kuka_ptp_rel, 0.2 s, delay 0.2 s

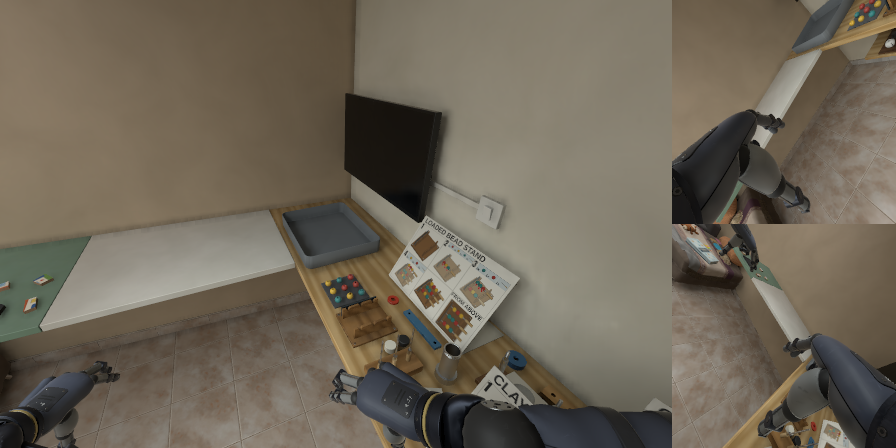R joints 85 30 -104 130 31 -41 48, 380 73 324, 23 22 -95, 23 93 28, 96, tips 15 -12 123, 24 105 124, 6 106 125, -10 40 66, -21 39 59. L joints -33 9 63 129 45 -63 -25, 248 562 247, 15 29 -95, -92 -30 -24, 96, tips 15 12 123, 24 -105 124, 6 -106 125, -10 -40 66, -21 -39 60. Torso joints 892. Base. Head 21 30. Camera 137 32 809, 81 31 -49, 36 -93 0

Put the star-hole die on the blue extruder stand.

R: PTP_REL {A1 -0.03, A2 0.00, A3 0.04, A4 0.14, A5 -0.10, A6 -0.16, A7 0.07}
L: PTP_REL {A1 -0.09, A2 -0.06, A3 0.10, A4 0.03, A5 0.15, A6 0.05, A7 -0.07}
SET_base({forward 34.0, left 0.0, turn_left 0.00})
